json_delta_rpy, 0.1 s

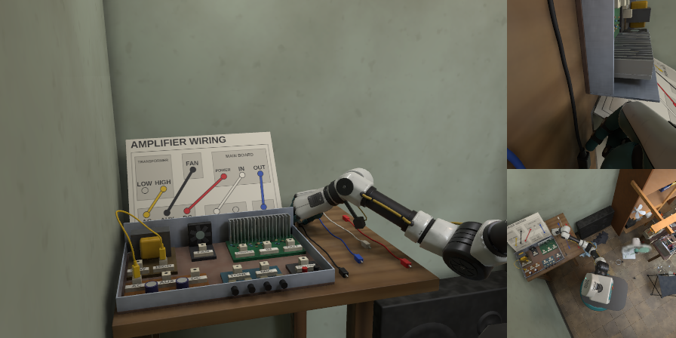R 669 -518 13, 54 -51 -67, 68 73 0, 12, tips 15 28 124, 16 65 126, 6 44 74, -10 40 66, -22 39 60. Base. Camera 212 558 440, 48 -85 -22, -87 -49 -2

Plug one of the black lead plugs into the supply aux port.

{"arm": {"grip": 0.08, "thumb": {"thumb_x": -0.4, "thumb_y": 4.5, "thumb_z": -0.2}, "index": {"index_x": 1.0, "index_y": -5.0, "index_z": 0.0}}}
